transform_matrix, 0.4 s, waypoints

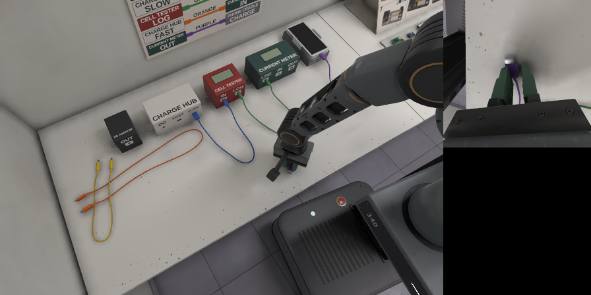R 259 -279 18, -11 13 -99, 65 -74 -17, 18. Base. Camera 563 -61 793, -15 -40 -90, -93 37 -1
matrix: 0.752 0.649 -0.111 0.259 0.659 -0.742 0.125 -0.279 -0.001 -0.167 -0.986 0.018; gripper: 0.018
base: 0.000 0.000 0.000

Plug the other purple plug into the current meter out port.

matrix: 0.736 0.654 -0.177 0.254 0.677 -0.709 0.195 -0.274 0.002 -0.264 -0.965 0.018
